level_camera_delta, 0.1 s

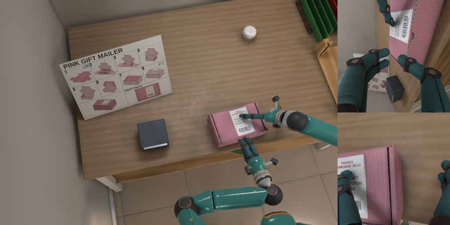R 391 1276 462, -32 83 45, 94 22 26, 126, tips 0 -85 140, 12 88 138, -12 88 138. L 295 1207 302, -26 42 87, 13 91 -40, 15, tips 0 17 146, 12 -15 147, -12 -15 147. Base. Camera 2146, 0 94 34, 100 0 0

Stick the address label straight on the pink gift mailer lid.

R498509508500500500500t500496497i500500499m500500500 L500501500500500500499t500500500i500500500m500500500 B500500500
